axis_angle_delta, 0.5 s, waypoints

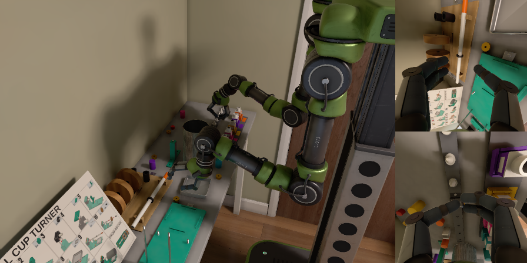R 511 -414 866, 9 0 -100, -100 -1 -9, 2, tips 0 -10 129, 12 7 130, -12 10 132. L 507 202 929, 71 0 -71, -71 0 -71, 47, tips 0 33 145, 12 -31 147, -12 -31 147. Base. Camera 157 1104 1751, 25 -81 -53, -95 -30 2

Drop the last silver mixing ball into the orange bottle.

right position: -7.1 -11.3 4.3; rotation: -0.01 0.00 -1.00 26.2; gripper: 0.0; thumb: 0.0 0.2 -0.1; index: 0.0 0.1 0.0; middle: 0.0 -0.3 -0.2
left position: 0.0 0.0 0.0; rotation: 0.45 0.89 0.11 0.1; gripper: 4.7; thumb: 0.0 0.0 0.0; index: 0.0 -0.1 0.0; middle: 0.0 -0.1 0.0
